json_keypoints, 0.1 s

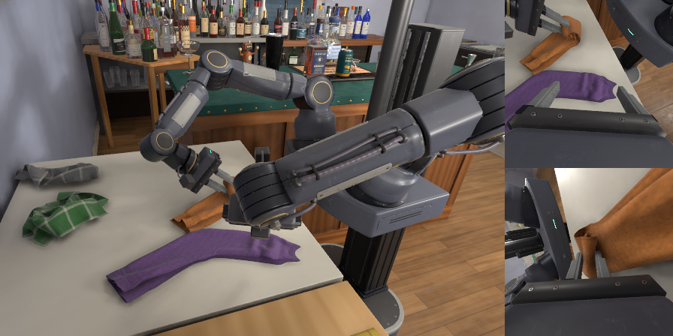R 418 -24 816, -78 12 -61, 61 -10 -79, 22. L 441 223 888, -32 -59 -74, -88 48 0, 110. Base. Camera 685 681 1301, -37 -79 -49, -91 40 4
{"right": {"points": [511.3, -38.8, 890.2, 404.9, -22.0, 833.2, 430.6, -26.2, 799.7]}, "left": {"points": [479.7, 293.5, 976.6, 384.4, 253.8, 887.3, 498.5, 191.4, 888.0]}, "base": [0.0, 0.0, 0.000]}

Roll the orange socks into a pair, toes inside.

{"right": {"points": [515.6, -39.4, 891.1, 409.2, -22.7, 834.1, 434.9, -26.8, 800.6]}, "left": {"points": [479.6, 293.5, 976.6, 384.3, 253.8, 887.3, 498.4, 191.4, 888.0]}}
